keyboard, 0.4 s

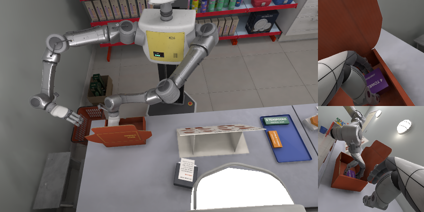R -560 913 476, 39 90 -18, 82 -43 -38, 39, tips 14 23 134, 25 78 135, 7 79 135, -11 79 131. L -373 1040 445, -14 99 0, -5 -1 100, 54, tips 12 -13 134, 25 -83 135, 7 -84 135, -11 -84 132. Base. Camera 1886, -6 85 52, 100 7 0

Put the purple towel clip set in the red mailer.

R> x1 L> f17 x15
